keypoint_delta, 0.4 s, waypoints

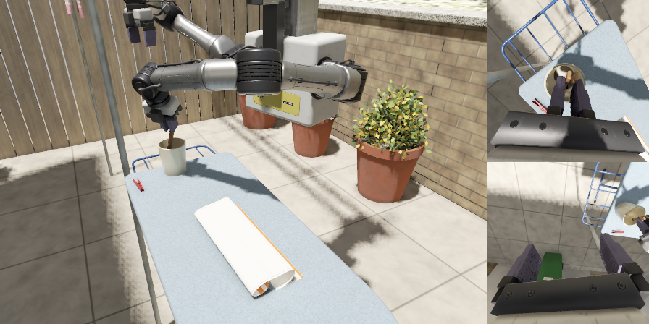R -352 194 1248, 0 100 0, 71 0 -71, 94. L -233 405 993, 14 91 39, 94 0 -34, 13. Base. Camera 1444, -1 48 88, 100 2 0

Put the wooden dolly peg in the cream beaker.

R500500500 L500547500496499502504499499 B500500500
